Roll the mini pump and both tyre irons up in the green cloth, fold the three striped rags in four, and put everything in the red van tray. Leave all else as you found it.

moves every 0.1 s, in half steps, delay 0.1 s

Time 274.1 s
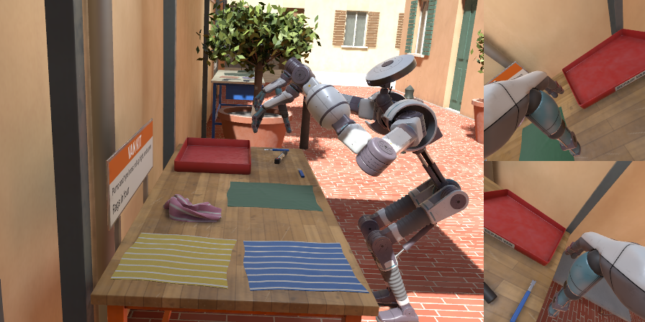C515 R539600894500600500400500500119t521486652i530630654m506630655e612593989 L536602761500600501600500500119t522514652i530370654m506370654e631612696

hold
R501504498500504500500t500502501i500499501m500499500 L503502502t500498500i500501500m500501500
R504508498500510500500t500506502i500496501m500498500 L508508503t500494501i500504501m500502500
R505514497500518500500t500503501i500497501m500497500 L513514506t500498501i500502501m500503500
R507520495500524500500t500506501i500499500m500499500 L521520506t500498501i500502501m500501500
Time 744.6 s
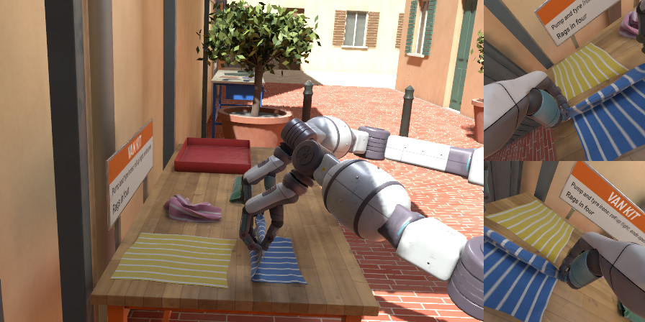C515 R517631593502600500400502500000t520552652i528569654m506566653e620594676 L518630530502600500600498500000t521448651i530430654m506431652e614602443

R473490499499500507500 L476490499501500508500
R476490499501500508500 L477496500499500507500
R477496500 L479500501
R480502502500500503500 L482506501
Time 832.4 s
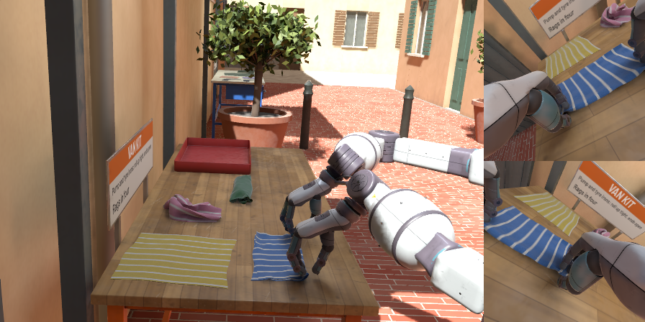C515 R551646593497600500400497499021t521537653i530579654m506579654e636600695 L552647534496600500600504500018t521461653i530423654m506423655e624611428

R498470499500476500500t500499500i500502500m500501500 L496472502498524499500t500501500i500499500m500499500e507480488
R496470499500472500500t500495500i500505500m500504500 L490470503500528500500t500504500i500496500m500496500e510480485
R494474498498470499500t500498500i500501500m500502500 L489474501500528500500t500501500i500499500m500499500
R492480497498470499500t500495500i500504500m500505500 L486480502501530498500t500504500i500496500m500496500
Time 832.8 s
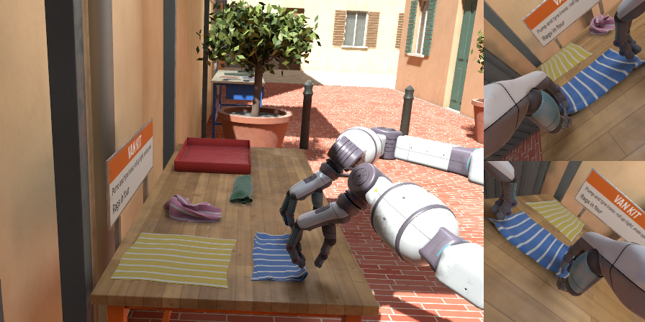C515 R551641592497600500402497481028t521534653i530583654m506582654e638598697 L551641535496600500598504482024t521464653i530420654m506419655e626608425

R491488495500470500500t501499500i500501500m500502500 L483488505501530498500t500501500i500499500m500499500
R492492494500470500500t501496500i500505500m500504500 L479492507500530500500t500504500i500496500m500496500
R493492492498470499500t500499500i500502500m500501500e503496502 L479492507500530500500t500501500i500499500m500499500
R492492494498470499500t500495500i500504500m500504500e502494501 L477494507501530498500t500504500i500496500m500496500
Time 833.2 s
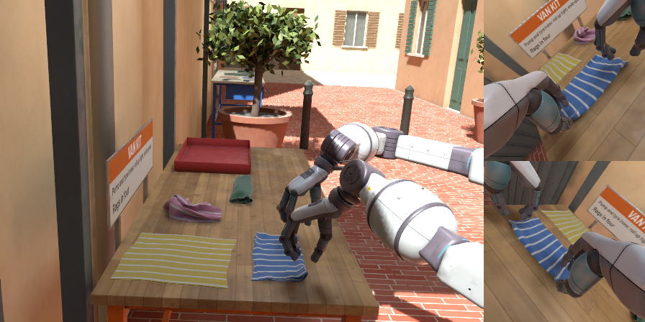C515 R550638591497600499409497459035t521530653i530586654m506586654e639598698 L547638536497600501592503460030t521467653i530417655m506416655e626608425

R492494491500470500500t500498500i500501500m500501500 L475494509501530498500t500501500i500499500m500499500
R492496491500470500500t500495500i500504500m500504500 L475496509500530500500t500504500i500496500m500496500
R493496489498470499500t500498500i500501500m500502500 L473496509500530500500t500501500i500499500m500499500
R493496489498470499500t500496500i500503500m500504500 L473496509501530498500t500504500i500496500m500496500
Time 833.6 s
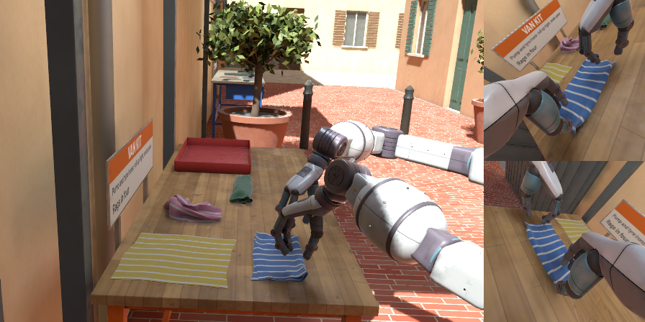C515 R548636589498600499421497439043t521526653i530590655m506589654e637599697 L542637538498600501580503440036t521470653i530413655m506413655e624608428

R493498489500470500500t500499500m500501500 L473496512501530498500t500501500i500499500m500499500e485498519
R494498488501470498500t500497500i500503500m500502500 L474500510500530500500t501505500i500496500m500496500
R494500488501470498500t500498500 L474500510500530500500t501505500i500496500m500496500
R494500488500470500500e486504486 L477500513500530500500i500496500
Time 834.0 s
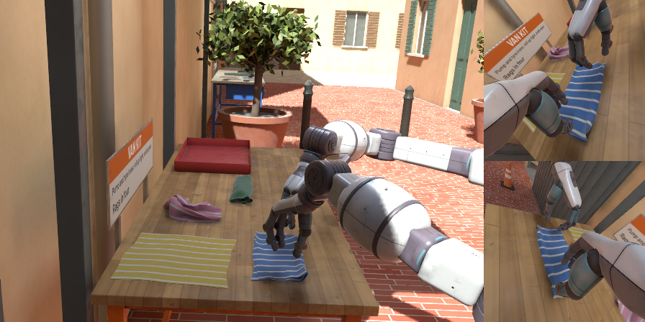C515 R547636587499600499437498422048t521524653i530592655m506592655e634600693 L536636540499600502564502423043t521473653i530410655m506410655e620609433

R496500489500470500500e487502487 L477500513500530500500
R497500490498470499500 L479502514500530500500
R496502489498470499500 L479504514500530500500t500501500
R497504488500470500500 L478504515500530500500
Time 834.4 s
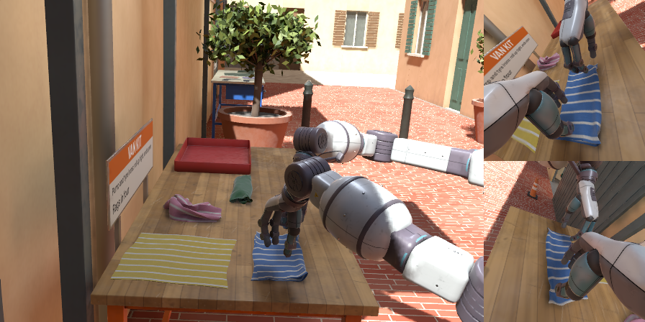C515 R546636584499600498457498410049t521523653i530593655m506593655e630602690 L531636543499600502544502410049t522476653i530407655m506407655e615610440

R498506486501470498500 L476504517500530500500
R497504488501470498500 L478504518498530499500
R498506486500470500500 L480506520498530499500
R498508486500470500500e480504474 L480506520500530500500e476494550
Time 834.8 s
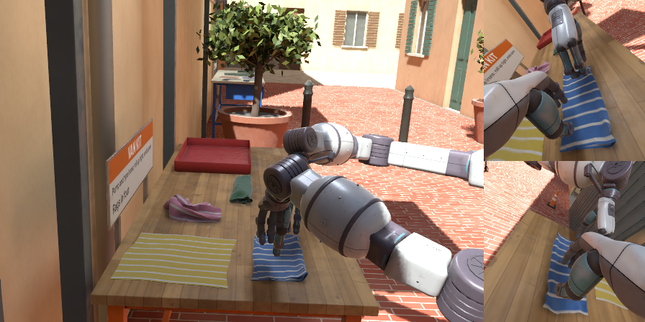C515 R545637581500600498479498402049t521523653i530593655m506593655e626605684 L526637547500600502522502403049t522477653i530407655m506407655e610611451

R498506486500472500500 L480506520500530500500
R499504489500478500500 L483504515499524502500
R501506493501484498500 L489506511500516500500
R500502497500492500500 L493502505500508500500
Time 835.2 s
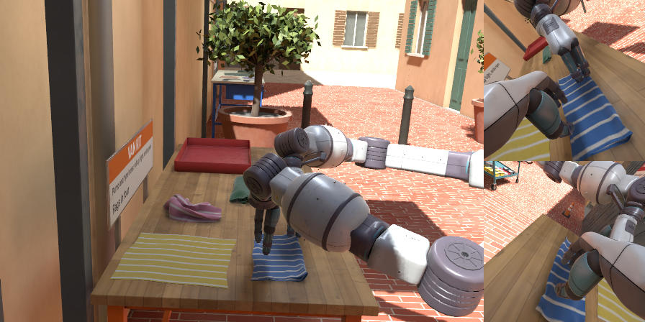C515 R545638579500600498498498400049t521523653i530593655m506593655e622606679 L522638551500600502502502400049t522477653i530407655m506407655e606611460

L499500502
R500500500500500500500
hold
R500500497
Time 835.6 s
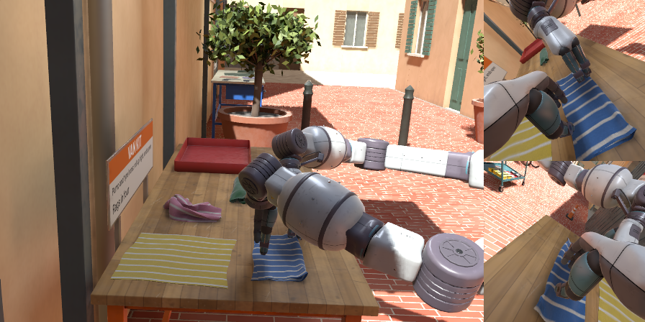C515 R545638578500600498501498400049t521523653i530593655m506593655e622606679 L522638551500600502500502400049t522477653i530407655m506407655e606610461

R500504490 L500504510
R499506482 L500508520
R498512473 L498512532
R499516466500502500500 L499514537
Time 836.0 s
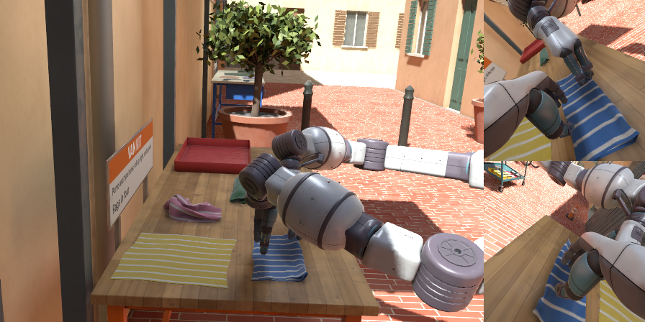C515 R545639576500600498500498400049t521523653i530593655m506593655e620607677 L522639554500600502500502400049t522477653i530407655m506407655e605611464

R499516466 L499516537500502500500
R499516469e490500484 L498516534
R499516476500502500500 L499514527
R501514483 L501514521499502502500
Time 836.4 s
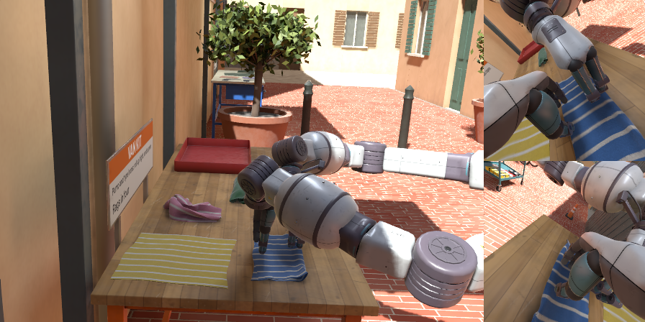C515 R545643568500600498499498400049t521523653i530593655m506593655e618607673 L521643562500600502499502400049t522477653i530407655m506407655e603613469

R500516490 L500516513
R499516494 L499516507
R500516497 L500516503
R501514496 L500514503e500500497
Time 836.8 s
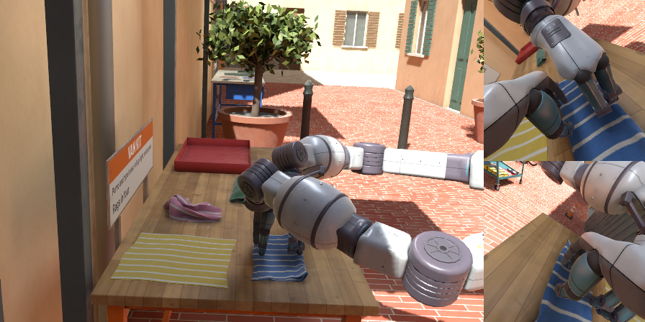C515 R545646567500600498499498400049t521523653i530593655m506593655e618609673 L521646564500600502498502400049t522477653i530407655m506407655e603614471

R500512497 L500514503
R501512498 L500514503
R500510500 L499512502
R500510500 L500508500
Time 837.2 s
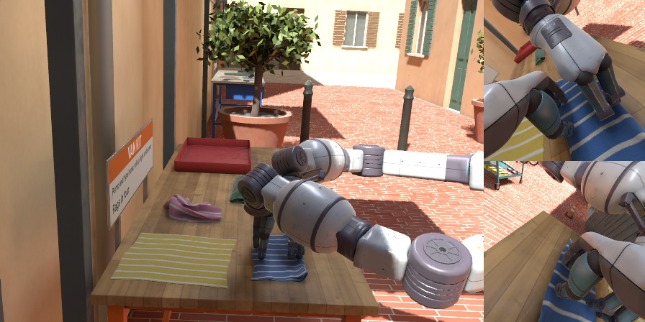C515 R545649566500600498499498400049t521523653i530593655m506593655e618611673 L521649565500600502498502400049t522477653i530407655m506407655e603615471

hold
hold
L500504500
hold
Rt500502500i500498500m500499500 Lt500499500i500502500m500501500
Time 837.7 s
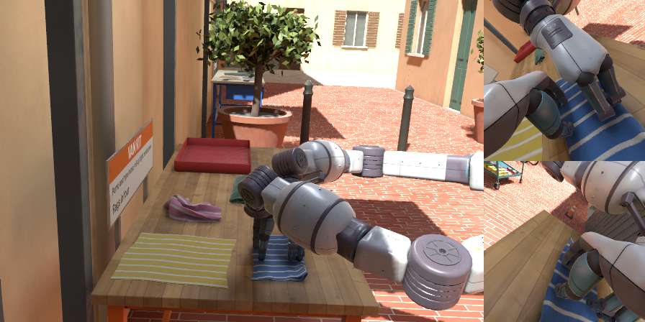C515 R545650566500600498499498400049t521523653i530593655m506592655e618611673 L521650565500600502498502400049t521477653i530407655m506407655e603615470

Rt501503500 Lt500497500
Rt501507500i500496500m500498500 Lt500493499i500504499m500503499
Rm500498500
Rt500505499i500497499m500497499 Li500503500
Rt500504499i500497499m500497499 Lt500497500m500502500
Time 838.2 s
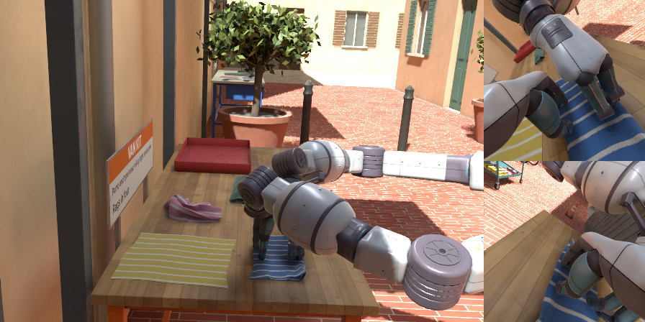C515 R545650566500600498499498400039t522529653i530588654m506590654e618611673 L521650565500600501498501400041t521472652i530411654m506410654e603615470

hold
Rm500498500 Lt500497500i500502500m500502500
Rt500501500 Lt500497500m500502500
Rt500501500i500499500 Lt501496500i500502500m500502500
Rm500499500 Li500502500m500502500
Rt500502500i500498500 Lt500497500i500502500m500502500
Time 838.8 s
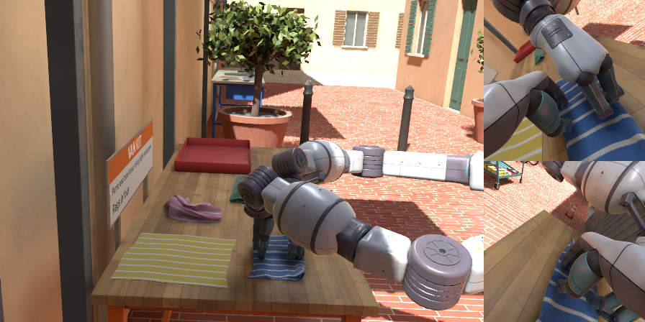C515 R545650566500600498499498400034t522532652i530586654m506587654e618611673 L521650565500600501498501400034t521468653i530414654m506413654e603615470

Lt500497500i500502500m500502500
Rm500499500 Li500502500m500502500
Rt500501500i500499500m500498500 Lt500497499i500502499m500503500
Lt500497499i500502499
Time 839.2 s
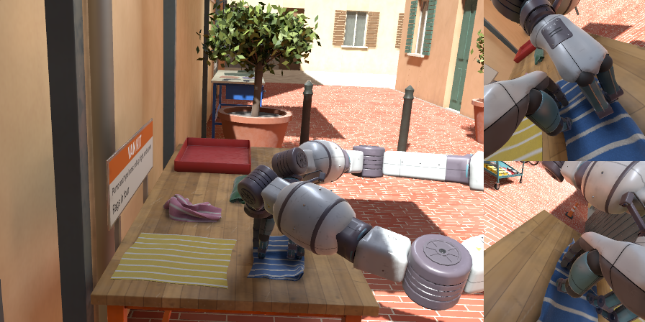C515 R545650566500600498499498400030t522534652i530584654m506585654e618611673 L521650565500600501498501400028t522465653i530417654m506416654e603615470

Rt500501500i500499500 Li500502500
Rt500502500
Ri500499500m500499500 Lm500501500
Ri500499500 Lt500498500
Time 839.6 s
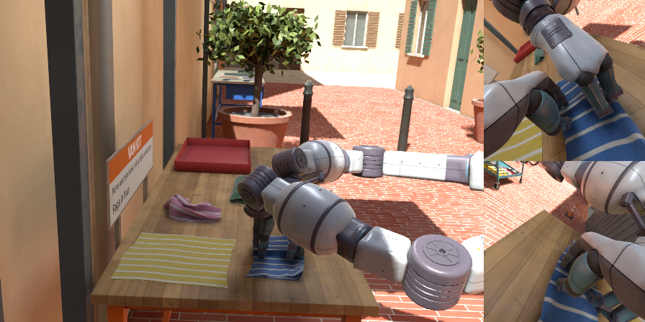C515 R545650566500600498499498400028t522536652i530583654m506584654e618611673 L521650565500600502498502400025t522464652i530419654m506417654e603615470

Ri500498500m500499500 Li500501500m500501500
Rt499501500m500499500 Lm500501500
Li500501500
Rt500502500m500499500 Lt500498500i500501500m500501500
Ri500499500m500499500 Lm500501500
Rt500503499i500498500m500498500 Lt500497500i500502500m500502500
Rt500505499i500496500m500497500 Lt501494499i500504499m500503500
Rt500506499 Lt501494499i500504499
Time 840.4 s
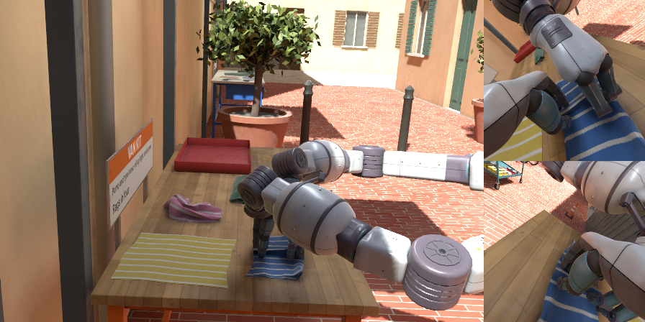C515 R545650566500600498499498400021t522539652i530580654m506581654e618611673 L521650565500600502498502400019t522460652i530422654m506420654e603615470

Ri500497499 L500502500503500500500t500495499i500504499m500503499
Rt500504499i500497499m500498499 Lt500497499
R500500500497500500500i500497500m500497500 Lt500497500i500503500m500502500
Lm500502500
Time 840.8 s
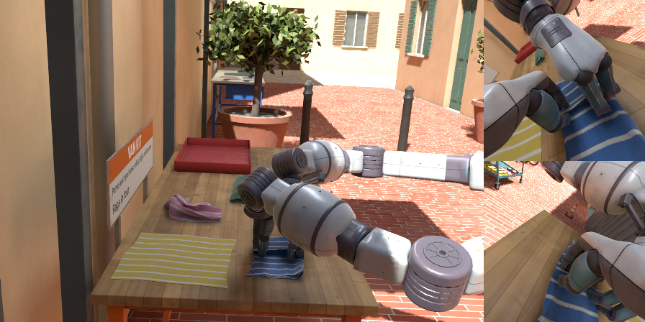C515 R545650566500600498499498400012t522544651i530576653m506579653e618612673 L521650565500600503498503400011t522455651i530425653m506423653e603616470

Rt500502500i500498500 Lm500502500
Ri500498499m500498499 L500500500503500500500t500496499i500504499m500503500
R500502500t500502500 Lt500495499m500503500
R500502500498500499500t500502500i500498500m500498500 L498502499
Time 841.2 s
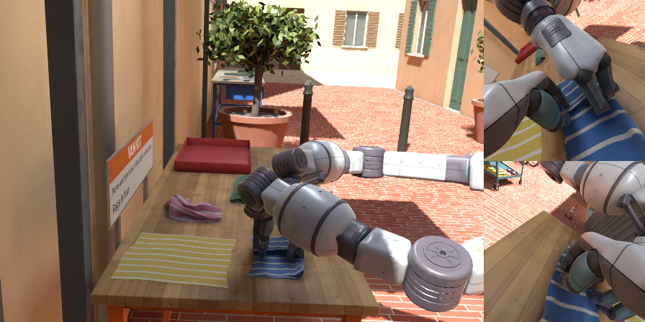C515 R545650566500600497499497400008t522546651i530573653m506576653e618612673 L521650565500600504498504400010t522455652i530426654m506425654e603616470

R499500502497500500500 Li500505499
R499500502 Lt500494498m500503499
Rt500502500i500498500m500498500
R500502500498500499500 L501502498503500500500
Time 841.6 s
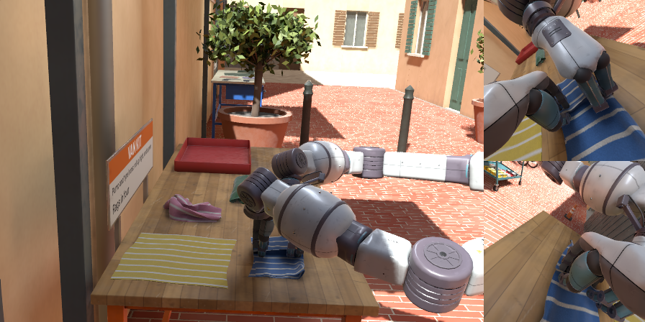C515 R545650566500600495499495400005t522548651i530572653m506575653e618612674 L521650565500600504498504400009t522455652i530426654m506426654e603616470

Rt500502500i500498500m500498500
Rt500503500i500498500m500498500 L498502499
Rm500498500
Rt500503499i500497499m500497499
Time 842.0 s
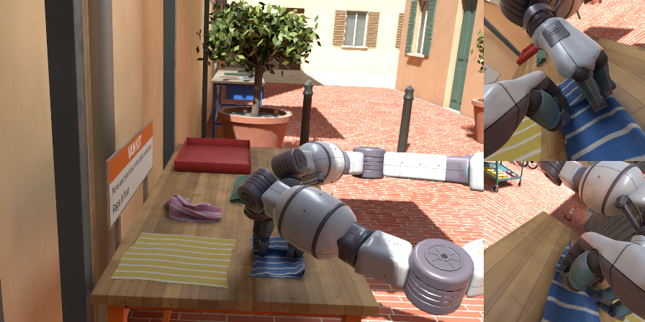C515 R545650566500600495499495400002t522549651i530571653m506573654e618613674 L521650565500600506498506400005t523452651i530428653m506426653e604617469

Rt500504499i500496499
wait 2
Rm500497500
Rt501506498i500495498 Lt500495499i499504499m500503500
Rt501509497i499493498m500495499 Lt500491497i499506498m500504499
Rt501510496i499492497
Lt500491497i500506498m501505498
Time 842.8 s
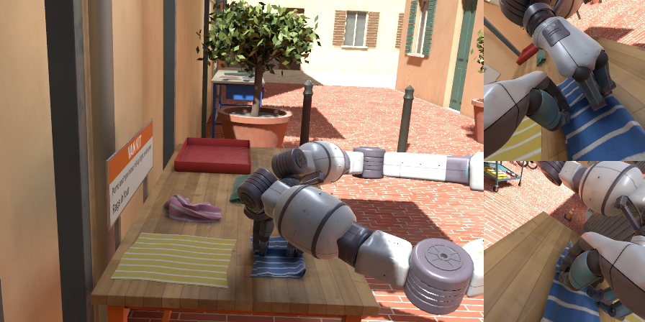C515 R545650566500600495499495400000t522550651i529570654m505570654e618613674 L521650565500600506498506400003t523451651i529430653m505427654e604617469

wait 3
Lt500491497
hold
hold
R500498500 L500498500i500507498
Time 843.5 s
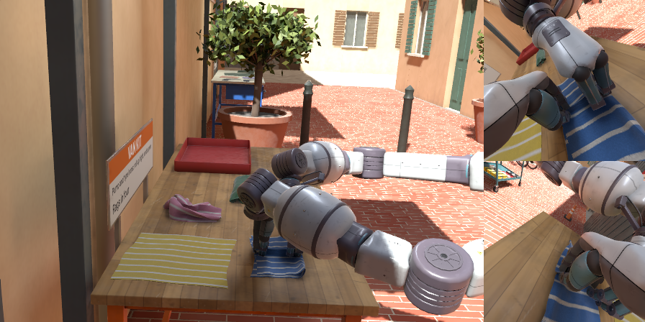C515 R545650566500600495499495400000t521550651i529569653m505570654e618613674 L521650565500600505498505400001t523450651i530430653m506429653e604617469

R500494500 L500494500
R500490500e500486503 L498488499
R500484500e500484503 L500484500
R500482500 L500482500m500502500
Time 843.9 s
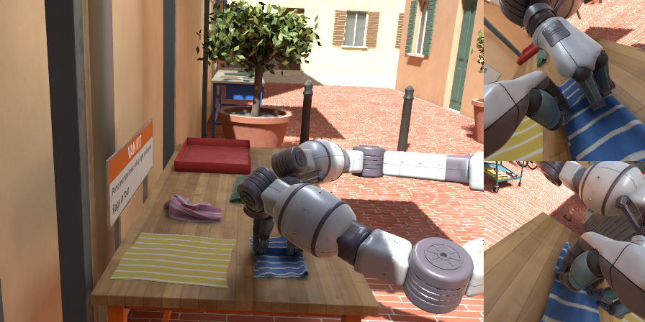C515 R545648566500600495499495400000t521550651i529569653m505570654e618610674 L521648565500600505498505400000t523450651i530430653m506430652e603616469

R500484500 L500482500
R500484500 L499484502
R500482500 L499484502m500502499
R500482500 L500484500t500491497
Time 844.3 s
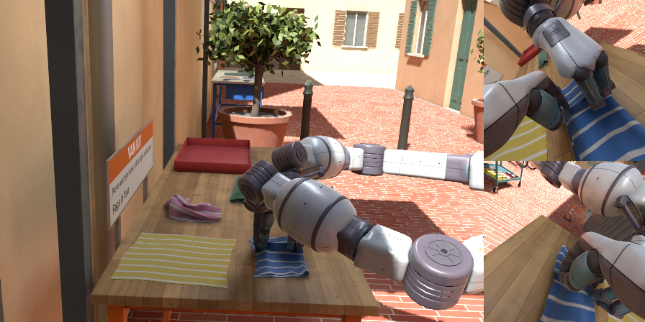C515 R545644566500600495499495400000t521550651i529569653m505570654e618609673 L521644565500600505498505400000t523450651i530430653m506431653e603614470

R500482500 L500482500
R500484500 L500482500
R500484500 L500484500
R500488500 L500488500i499508497
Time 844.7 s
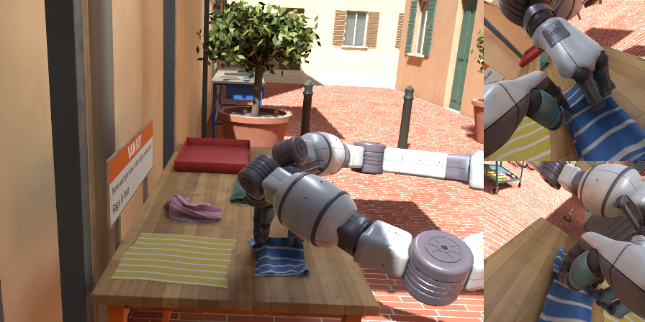C515 R545640566500600495499495400000t521550651i529569653m505570654e618608673 L521640565500600505498505400000t523450651i530430654m506431653e603612470

R500490500 L500492500
L500496500
hold
hold
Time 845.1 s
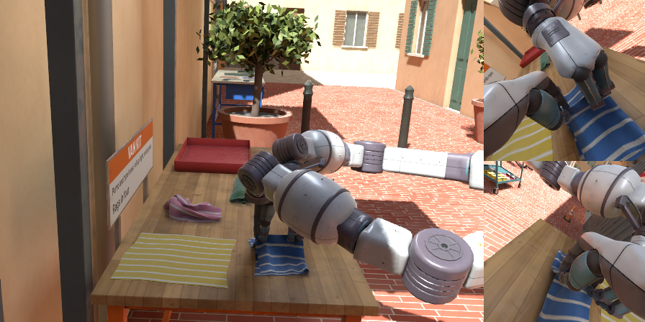C515 R545639566500600495499495400000t521550651i529569653m505570654e617607673 L521639565500600505498505400000t523450651i529430653m506431653e603612470

R501492498 L498492499
R501482498 L498482499
R500470500 L500470500e500480500
R500464500 L502464501e499476502
R501458498 L500458500e499474502
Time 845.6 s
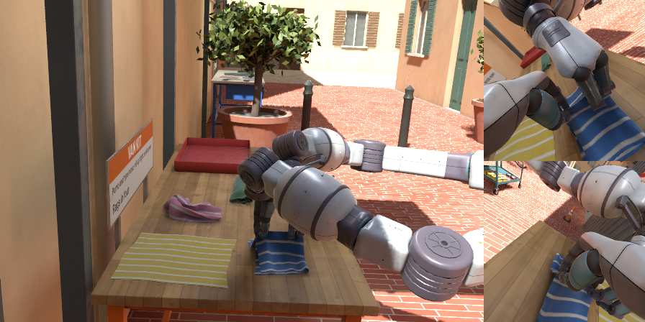C515 R544634566500600495499495400000t521550651i529569653m505570654e617604672 L521635565500600505498505400000t523450651i529430653m506431653e602608471

R501460498 L500460500500498500500
R500460500e498476499 L500462500
R499460502 L499460502
R500460500 L500458500
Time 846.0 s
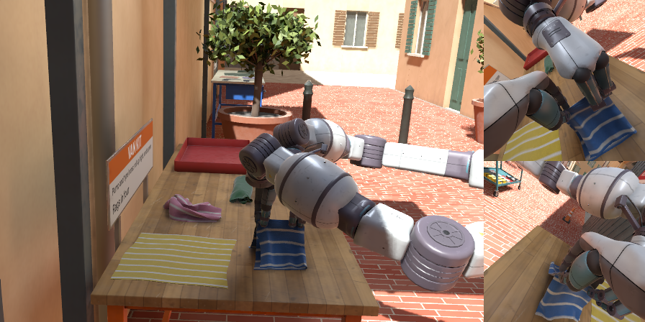C515 R545625566500600495499495400000t521550651i529569653m505570654e616600672 L521626565500600505499505400000t523450651i529430653m506431653e602603471

R500460500500498500500 L500460500
R500458500 L500460500
R498460499 L499460502
R500460500e498476493 L500460500e501474506
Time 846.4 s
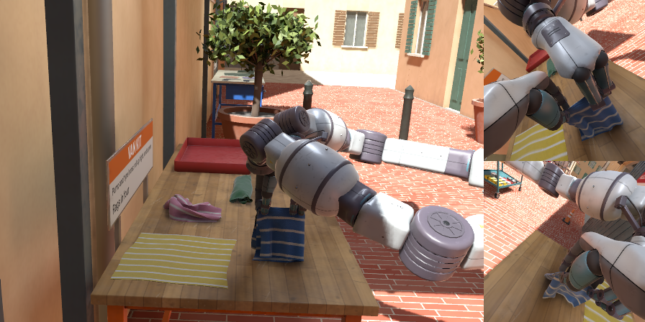C515 R545616566500600495500495400000t521550651i529569653m505570654e615596670 L521617565500600506499506400000t523450651i529430653m506431653e601599473

R500460500e499474494 L500460500e502472504
R501460498e498478493 L500460500500498500500e499470504
R501462498e496482492 L500462500e499476507
R498460499e498478493 L498460499
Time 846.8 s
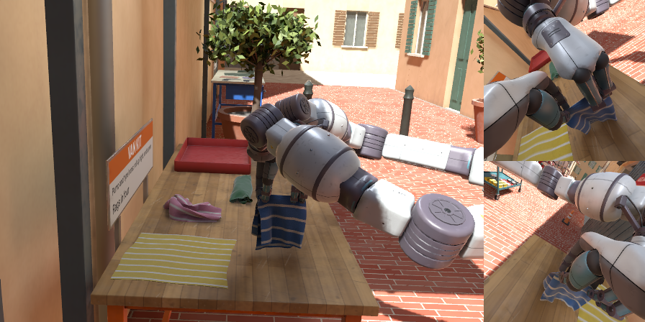C515 R545608566500600495500495400000t521550651i529569653m505570654e615591668 L521608565500600505500505400000t523450651i529430653m506431653e601593474

R498460499 L500460500
R500470500 L502470501
R500476500 L499476502
R500490500500498500500 L499490502
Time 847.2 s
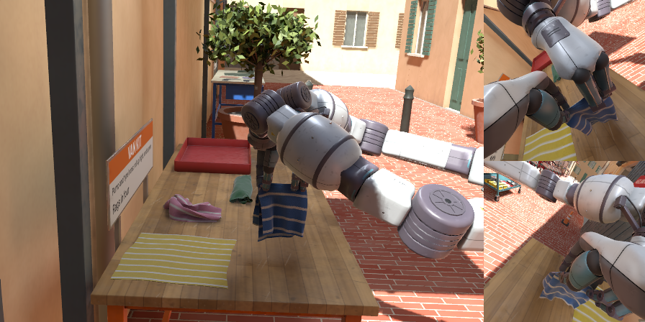C515 R544600566500600495500495400000t522550651i529569653m505570654e614588667 L521600565500600506500506400000t523450651i529430653m506431653e601589477

hold
hold
hold
hold
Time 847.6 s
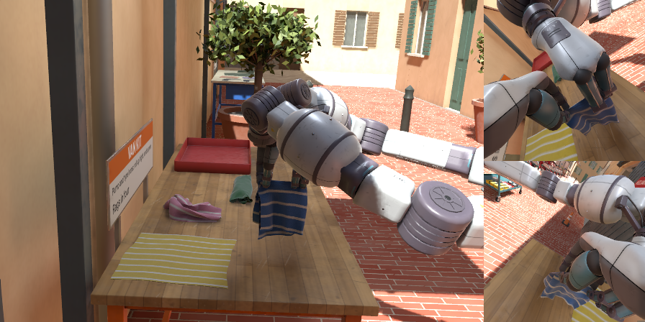C515 R544599566500600495501495400000t522550651i529569653m505570654e614588667 L521600565500600505500505400000t523450651i529430653m506431653e601589477

hold
hold
hold
hold
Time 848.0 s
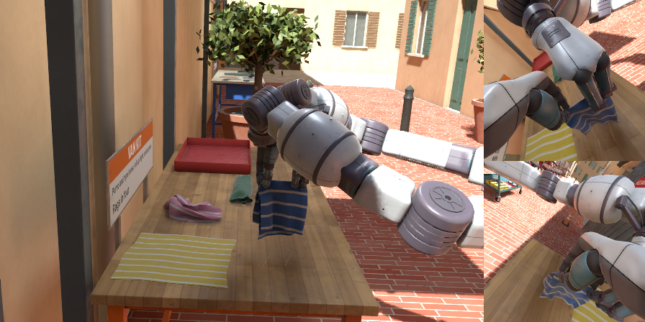C515 R544599566500600495501495400000t522550651i529569653m505570654e614588667 L521600565500600505500505400000t523450651i529430653m506431653e601589477

hold
hold
hold
hold
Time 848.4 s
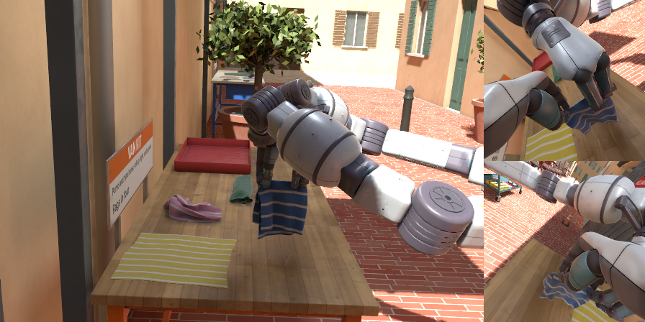C515 R544599566500600495501495400000t522550651i529569653m505570654e614588667 L521600565500600505500505400000t523450651i529430653m506431653e601589477

hold
hold
hold
hold
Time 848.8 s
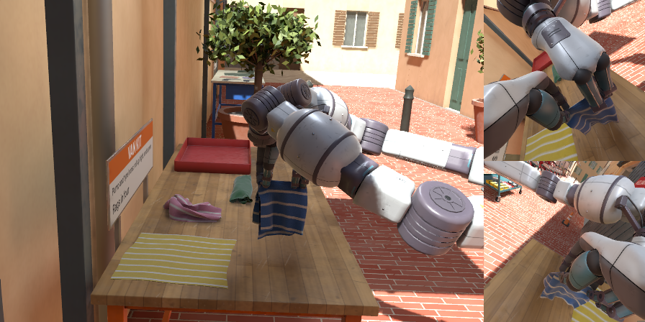C515 R544599566500600495501495400000t522550651i529569653m505570654e614588667 L521600565500600505500505400000t523450651i529430653m506431653e601589477

B500499500
B500498500
L500500500 B501497500
B501496500
B501494500
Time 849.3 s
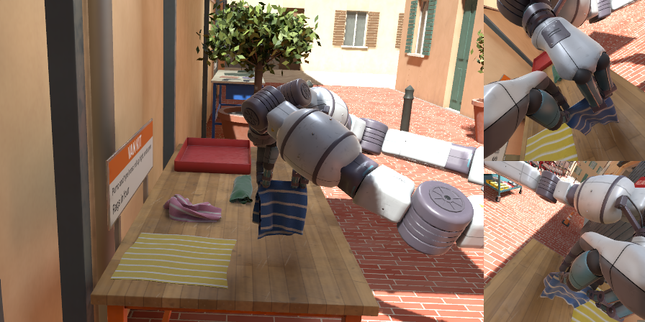C515 R544599566500600495501495400000t522550651i529569653m505570654e614588668 L521600566500600506500506400000t523450651i529430653m506431653e601589478

B501493500
B501492500
B501491500
B501489500
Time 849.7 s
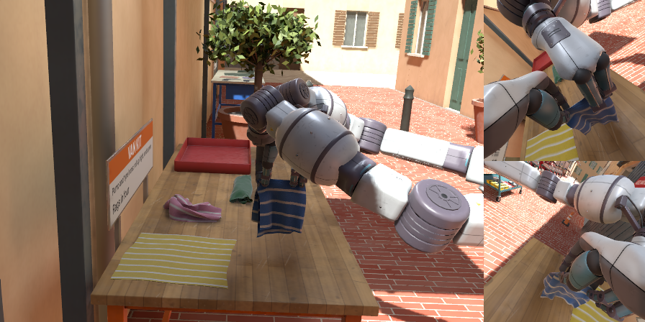C515 R544599570500600495501495400000t522550651i529569653m505570654e613588671 L521600569500600506500506400000t523450651i529430653m506431653e600589481

B502488500
B502487500
B502487500
B502486500
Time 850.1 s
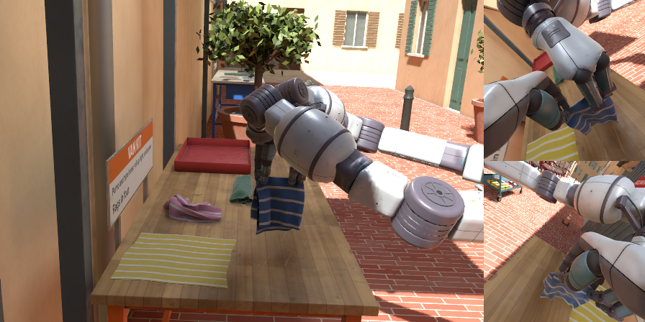C515 R543599575500600495501495400000t522550651i529569653m505570654e612588677 L520600575500600506500506400000t523450651i529430653m506431653e600589487

B502484500
B503482501
B503482501
B503481500
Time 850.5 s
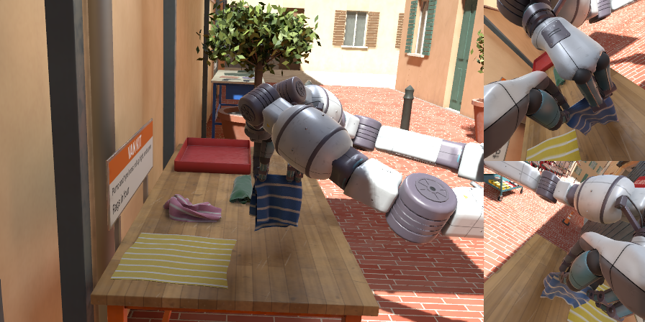C515 R542599582500600495501495400000t522550651i529569653m505570654e611588684 L519600581500600506500506400000t523450651i529430653m506431653e598589494

B503480500
B503478500
B503477500
B503477500
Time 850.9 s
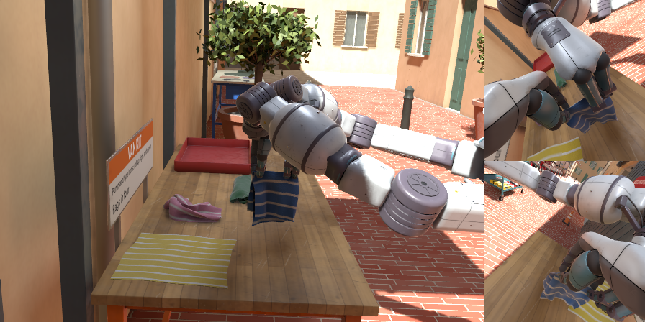C515 R540599591500600495501495400000t522550651i529569653m505570654e610588694 L517600590500600506500506400000t523450651i529430653m506431653e597589503

B504476500
B504475500
B504474500
B504473500
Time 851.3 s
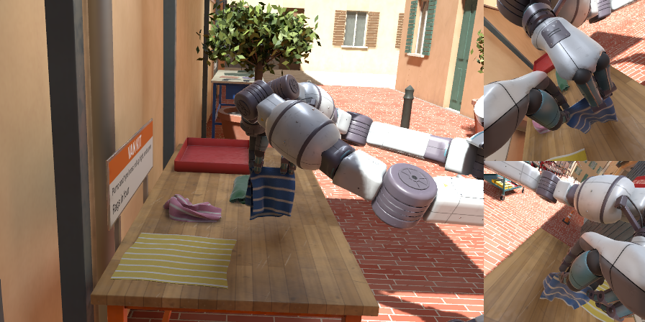C515 R539599602500600495501495400000t522550651i529569653m505570654e608588704 L516600601500600506500506400000t523450651i529430653m506431653e595589514

R502498501 B504472500
B504471500
B504470501
B505469501
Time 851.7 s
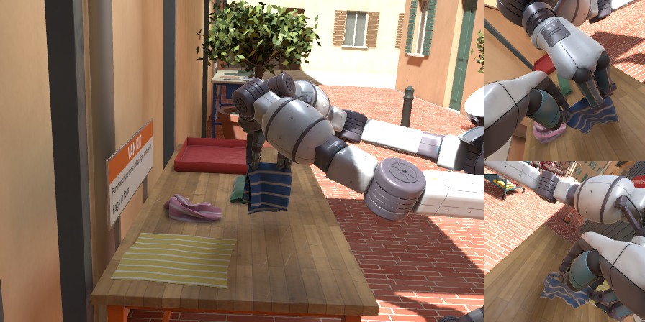C515 R537599614500600495501495400000t522550651i529569653m505570654e606588717 L514600614500600506500506400000t523450651i529430653m506431653e594589527

B505469500
B505468500
B505467500
B505466500
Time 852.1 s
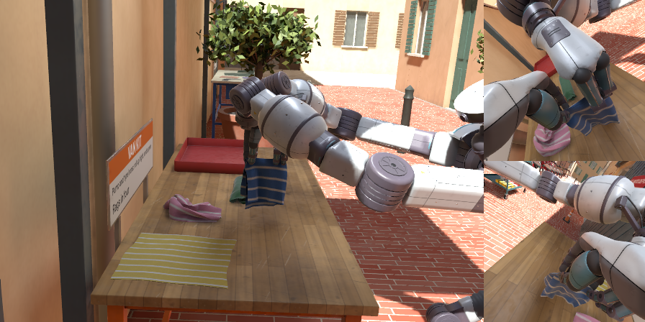C515 R535599628500600495501495400000t522550651i529569653m505570654e603588731 L511600627500600506500506400000t523450651i529430653m506431653e591589541

B505466500
B505465500
B505465500
B505464501
